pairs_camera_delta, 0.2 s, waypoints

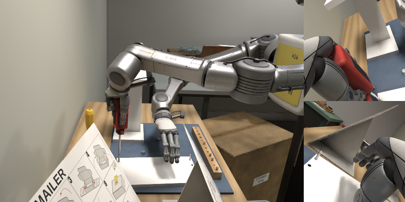R 67 200 980, 0 99 -14, 14 -13 -98, 99, tips 9 -7 132, 25 109 135, 7 108 136, -11 109 131. L -108 62 957, -1 92 38, 38 36 -85, 35, tips 14 -24 133, 25 -76 135, 6 -75 135, -11 -47 60. Base. Camera 590, 6 -94 -35

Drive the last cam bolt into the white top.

R: position x=+0 y=+11 z=+3 rotation rx=-1.5 ry=+0.3 rz=-0.8 grip=+5 thumb thumb_x=-2 thumb_y=-11 thumb_z=-3 middle middle_x=+0 middle_y=+0 middle_z=+0 ring ring_x=+0 ring_y=+0 ring_z=+0 | L: position x=-1 y=+15 z=+4 rotation rx=+0.0 ry=+0.9 rz=-0.2 grip=-15 thumb thumb_x=+6 thumb_y=-47 thumb_z=-20 index index_x=-2 index_y=+25 index_z=-9 middle middle_x=-1 middle_y=+25 middle_z=-12 ring ring_x=+0 ring_y=+0 ring_z=+0 | base forward=+0 left=+0 turn_left=+0.0
